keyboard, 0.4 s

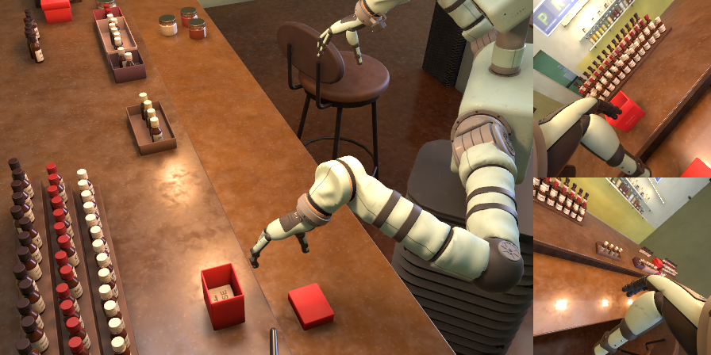R 176 627 1178, 0 100 0, -92 0 40, 81, tips 13 -10 103, 18 89 104, 3 90 105. L 24 775 680, -2 100 2, 96 2 28, 81, tips 12 10 103, 18 -89 104, 3 -90 105. Camera 986, 0 65 76, 100 0 0

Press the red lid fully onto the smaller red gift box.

L> d61 f55 w22 k1 q3
